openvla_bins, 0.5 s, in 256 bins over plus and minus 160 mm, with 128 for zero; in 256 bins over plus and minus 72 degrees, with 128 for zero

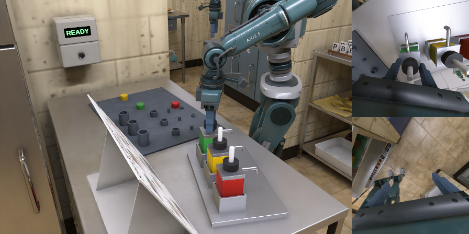R 217 -478 1803, 2 89 45, 25 -44 86, 110. L 104 21 950, 1 89 45, -22 44 -87, 48. Base. Camera 1475, -2 -89 -45

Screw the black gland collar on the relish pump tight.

128 128 128 128 128 128 255 128 128 128 128 133 131 77 128 128 128
